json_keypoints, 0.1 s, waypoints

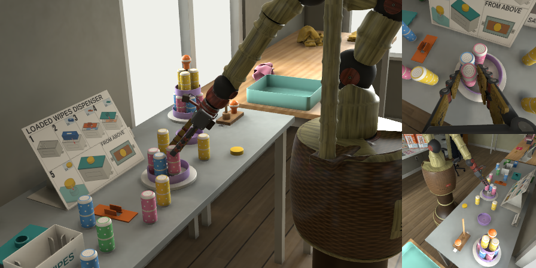R 513 298 137, 46 44 -77, 68 -73 -1, 38. Camera -828 1301 901, 71 -59 -39, -65 -75 -5
{"arm": {"points": [457.4, 245.3, 229.9, 492.8, 319.1, 137.5, 532.6, 276.7, 137.1]}}

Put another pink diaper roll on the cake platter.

{"arm": {"points": [458.1, 245.7, 204.3, 494.7, 318.6, 112.0, 532.4, 278.3, 111.7]}}
